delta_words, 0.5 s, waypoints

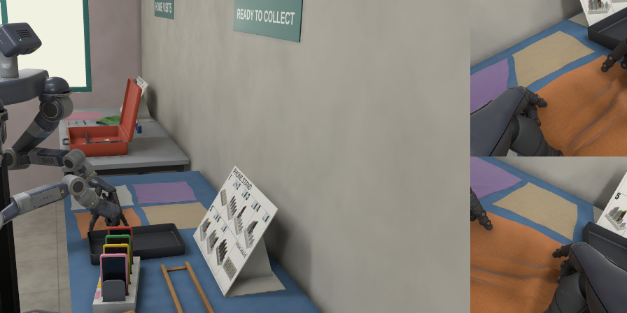R -435 803 1773, -7 96 26, 96 -1 28, 79, tips 16 -16 121, 16 112 121, 7 43 74, -10 40 66, -21 39 60. L -476 799 1922, 8 96 -26, -96 1 -27, 63, tips 15 7 125, 14 -99 126, 6 -44 74, -10 -40 64, -21 -39 58. Base. Camera 820, 1 28 96, 100 -4 0

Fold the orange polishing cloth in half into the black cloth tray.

R right 3 up 2 away 2 tipaway 0 close 7t499504502i499494503m500500500r500500500l500500500 L up 1 open 7t501505498i501493498m500500500r500500502l500500502 B500500500
